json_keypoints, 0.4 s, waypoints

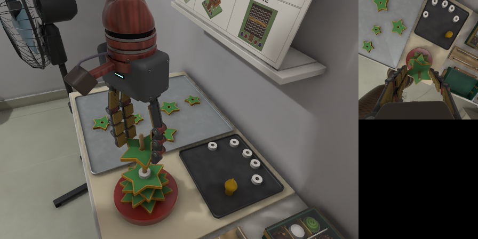R 588 -107 181, -1 0 -100, 47 -88 -1, 65. Camera 518 -402 497, 34 68 -65, 91 -41 4
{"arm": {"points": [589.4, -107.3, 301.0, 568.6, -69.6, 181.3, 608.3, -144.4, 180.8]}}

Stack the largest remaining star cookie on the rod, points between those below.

{"arm": {"points": [589.7, -107.0, 245.4, 565.1, -62.9, 125.8, 611.5, -150.3, 125.0]}}
